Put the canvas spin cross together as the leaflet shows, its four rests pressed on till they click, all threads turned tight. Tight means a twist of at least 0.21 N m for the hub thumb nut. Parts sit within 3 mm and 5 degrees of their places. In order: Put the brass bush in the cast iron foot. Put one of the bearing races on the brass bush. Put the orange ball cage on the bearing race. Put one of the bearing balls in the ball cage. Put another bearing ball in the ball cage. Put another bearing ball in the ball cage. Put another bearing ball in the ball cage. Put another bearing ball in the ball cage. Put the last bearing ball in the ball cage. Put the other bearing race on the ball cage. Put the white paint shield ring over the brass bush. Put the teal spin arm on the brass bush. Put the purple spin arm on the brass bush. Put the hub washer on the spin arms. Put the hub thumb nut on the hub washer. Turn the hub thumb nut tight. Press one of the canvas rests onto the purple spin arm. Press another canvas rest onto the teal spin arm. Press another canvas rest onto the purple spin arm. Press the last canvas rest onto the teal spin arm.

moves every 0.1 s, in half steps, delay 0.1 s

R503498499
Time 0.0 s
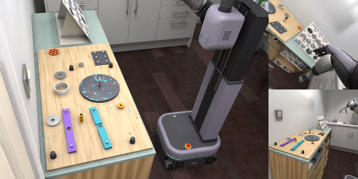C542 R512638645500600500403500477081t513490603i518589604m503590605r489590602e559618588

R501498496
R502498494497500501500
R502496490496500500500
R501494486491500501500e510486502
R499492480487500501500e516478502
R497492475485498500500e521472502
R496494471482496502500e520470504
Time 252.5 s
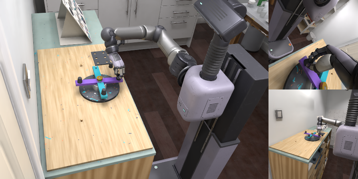C542 R499704497500600494555495416012t512527604i520552605m505552605r492536547e547674552

R499488498
R499486498
R499486498
R500490498
hold
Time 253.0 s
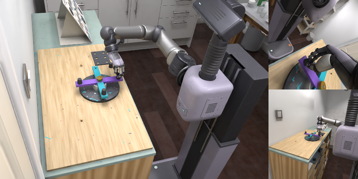C542 R499702497500600494555495416012t512528604i521553605m504552606r492536547e546674551

hold
hold
R500500498
R500504498t502516495i498492498m500491496
Rt501505499i499497500m500497499
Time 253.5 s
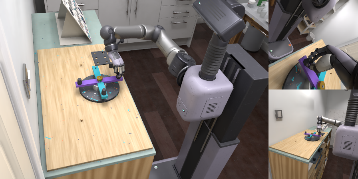C542 R499702497500600494555495416012t512528604i521553605m504552606r492536547e546674551

R500502498500502500500t500499500i500501500m500501500
Rt500498500i500502500m500502500
Rt500497500i500503500m500504500
Rt500496500i500504500m500505500
Rt500493500i500506500m500507500r500499504
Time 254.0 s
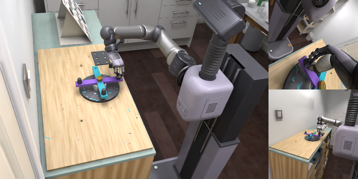C542 R499702497500600494554495416018t512525604i521556606m504555606r492536547e546674552

Ri500504499r500498506
Rm501503499r500498507
hold
R500488498t501499500i499501500r500500503
R500472500
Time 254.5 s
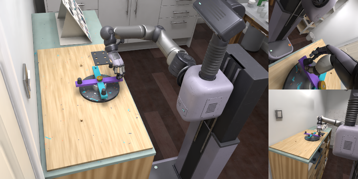C542 R499702497500600494554495416029t512519604i521560605m505561605r492534554e546674552

R496466516502502500500
R491470537502504500500
R481490569504512501500
R472514598504520499500
R465536617506526500500
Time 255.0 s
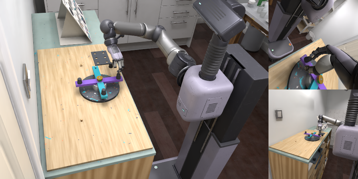C542 R496698505500600495550496414030t513518604i520561605m505561605r492534555e547674552

R463550625506526500500
R465552617506524500500
R470548606506522500500
R476536579506516500500
R485524552504510501500
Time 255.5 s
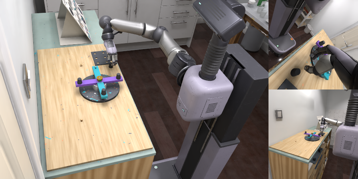C542 R489707529500600498534498406030t513518604i520561605m505561605r492534555e550676553

R491514529
R497506514502504500500
R499502506
hold
hold
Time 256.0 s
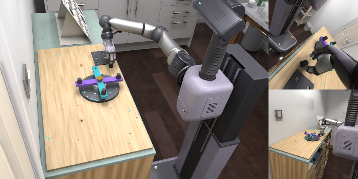C542 R488710535500600500531500405030t513518604i520561605m505561605r492534555e550676553

hold
R500506498
R500512498
R500522498
R500526498t500504500i500497500m500497500
R499526498i500496500m500496500
R500522498t500504500m500496500
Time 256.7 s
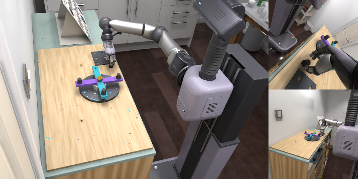C542 R487713535500600500530500405029t513519604i520561605m505560605r492534555e550676553

Rt500503500i500496500m500496500
Rt500503500i500496500m500496500
R500500498t500503500i500496500m500496500
Rt500503500i500496500m500496500
Rt499503500i500496500m500496500
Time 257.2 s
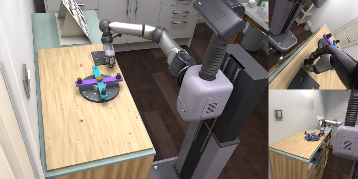C542 R487716535500600500530500405017t513524604i520554605m505554605r492534555e550676553

Rt499499500i500498500m500501500
Rt500504499m500499499
Rt501509498i500498499m500497499r500500498
Rt501512496i499496498m500495498
Rt501511497r500500497
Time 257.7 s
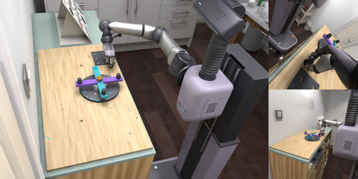C542 R487716535500600500530500405015t513525604i520552605m505553605r492534555e550676553

Ri499494499m500494498
Rr500500498
Rr500500498
Rr500500498
hold
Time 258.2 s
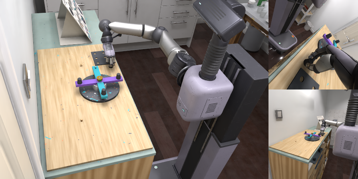C542 R487716535500600500530500405013t513526604i520552606m506552605r492534551e550676553

Ri499495498r500500498
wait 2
R499490498r500501499
R497478495
R493468488
R487462478
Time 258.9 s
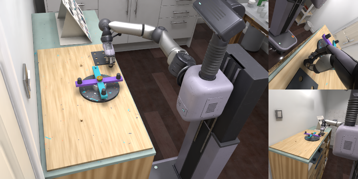C542 R487714535500600500530500405013t513526604i520552605m506552605r492535548e550676553

R476456463r500501499
R463448450
R447436429
R436430416
R433436411
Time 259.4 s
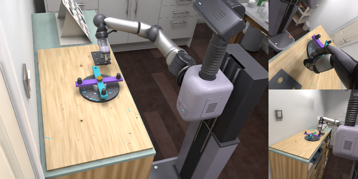C542 R480704526500600500531500405013t513526604i520552605m506552605r492536547e543673550

R440450419e432480460
R457476440e452486468
R476498463e471500483
R490508483e489504493
R497510495e499500498
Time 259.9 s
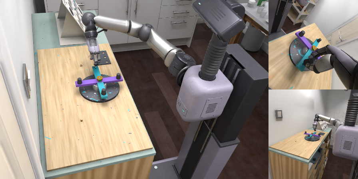C542 R470697512500600500531500405013t513526604i520552605m506552605r492536547e531669543

R500506498e504498501
Re502498500
hold
hold
hold
R502500499496500501500t503516495i499492497m499492497
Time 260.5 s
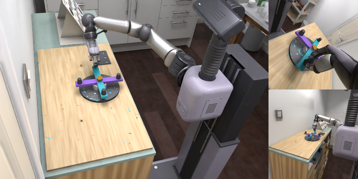C542 R469698512500600500530500405013t513526604i520552605m506552605r492536547e530669543

R502504500493500502500t503521492i498489496m499490495
R504506501491500504500m499489495
R503508503491500504500t502521492
R502510500
R500512498496500501500
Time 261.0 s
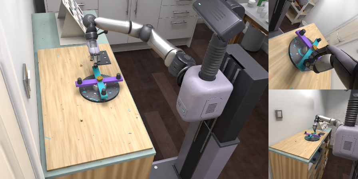C542 R469699512498600495531496405012t514527604i519552605m505552605r492536547e532670544

R500516498
R500520498
R502522499
R502524499
R502522499
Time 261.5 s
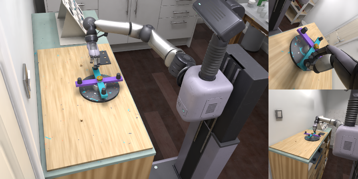C542 R469703512498600493531494405012t514527604i519552605m504551605r492536547e532671544

R500524498
R500524498
R498520500
R498512500
R498504500
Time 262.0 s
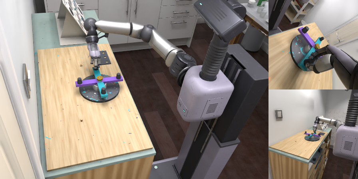C542 R470704512497600493531494405012t514526604i519551605m504551604r492536547e533671545

R498496500
R499488498
R500486498
R500486498
hold
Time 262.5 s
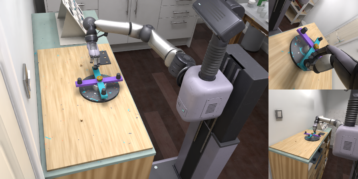C542 R469703512498600493531494405012t514527604i519551605m504551605r492536547e532671544

R500494498
hold
hold
R502500499
R502504499t501515495i499491497m500491496
Rt500505499i500497499m500497499
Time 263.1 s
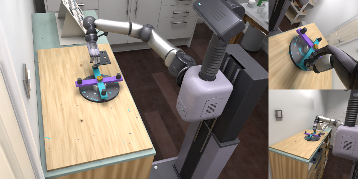C542 R469702512498600494531494405012t514527604i519552605m504552605r492536547e532670544

Rt500499500i500501500m500501500
Rt500498500i500502500m500503500
Rt500497500i499503500m500504500
Rt500496500i499504500m500505500
Rt500494500i500506500m500506500r500499504
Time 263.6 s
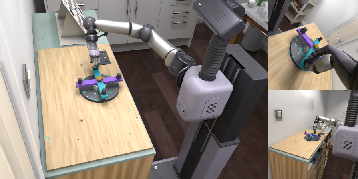C542 R469703512498600493531494405017t514524604i520554605m504554605r492536547e532670544

Rt499495500
Rm501503500r500499504
Rr500499505
R500492498t500493500i500508500m501508500
R500478498t500486500i500515500m500514500
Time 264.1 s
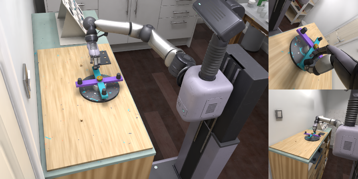C542 R469703512498600493531494405029t513518604i519560605m505560605r492534552e532670544

R501460496m500513500
R501444494r500500501
R504432491
R506428483
R512426468
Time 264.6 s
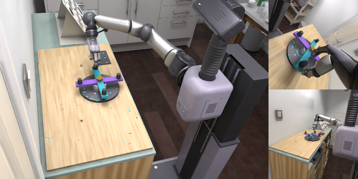C542 R469695512498600493530494405057t513505604i519575605m505574605r492534555e531669543

R518424445
R523428432
R524438430e490490491
R521454441
R514470458
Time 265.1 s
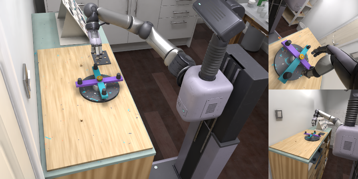C542 R473679502498600494531495405058t513504604i519575605m505575605r492534555e530665542

R509482473
R506488485
hold
hold
hold
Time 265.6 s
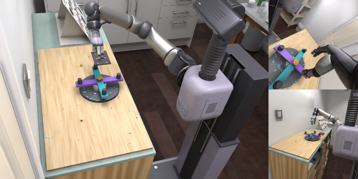C542 R475675496498600494530494405058t513504604i519575605m505575605r492534555e528664541

hold
hold
hold
hold
hold
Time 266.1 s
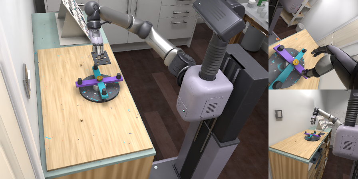C542 R475675496498600493531494405058t513504604i519575605m505575605r492534555e528664541

hold
hold
hold
hold
hold
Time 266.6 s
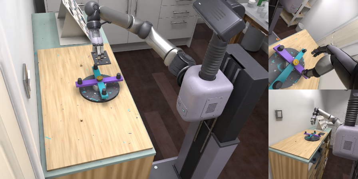C542 R475675496498600493531494405058t513504604i519575605m505575605r492534555e528664541

done
